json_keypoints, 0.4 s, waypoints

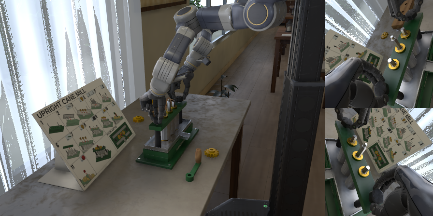R 370 -19 174, 0 0 -100, 90 43 0, 24, tips 14 27 124, 24 66 125, 6 66 125, -10 40 62, -21 40 56. L 430 210 175, 0 1 -100, -58 81 1, 24, tips 16 -27 124, 24 -66 125, 5 -66 125, -9 -40 62, -21 -40 56. Base. Camera 242 1200 622, 15 -91 -37, -99 -15 -3
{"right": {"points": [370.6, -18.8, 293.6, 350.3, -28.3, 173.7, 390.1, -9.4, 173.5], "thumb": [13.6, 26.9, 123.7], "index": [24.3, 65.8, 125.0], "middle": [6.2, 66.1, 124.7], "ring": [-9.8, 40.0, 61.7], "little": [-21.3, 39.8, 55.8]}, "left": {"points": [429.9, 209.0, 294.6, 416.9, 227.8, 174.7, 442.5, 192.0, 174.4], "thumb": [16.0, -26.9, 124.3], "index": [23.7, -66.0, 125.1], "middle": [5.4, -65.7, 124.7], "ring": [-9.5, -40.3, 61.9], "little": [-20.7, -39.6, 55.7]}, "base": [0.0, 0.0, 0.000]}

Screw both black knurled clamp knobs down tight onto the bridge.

{"right": {"points": [371.2, -18.2, 294.7, 349.6, -17.9, 174.7, 393.6, -18.3, 174.8], "thumb": [13.6, 25.7, 123.5], "index": [23.9, 67.8, 125.1], "middle": [6.4, 67.9, 125.0], "ring": [-9.8, 40.0, 62.3], "little": [-20.9, 39.8, 56.1]}, "left": {"points": [429.9, 210.5, 294.8, 426.3, 232.3, 174.8, 433.6, 188.3, 174.9], "thumb": [16.2, -24.9, 124.3], "index": [23.9, -67.9, 125.1], "middle": [5.5, -67.5, 124.8], "ring": [-9.4, -40.3, 62.5], "little": [-20.6, -39.1, 56.1]}, "base": [0.0, 0.1, 0.000]}
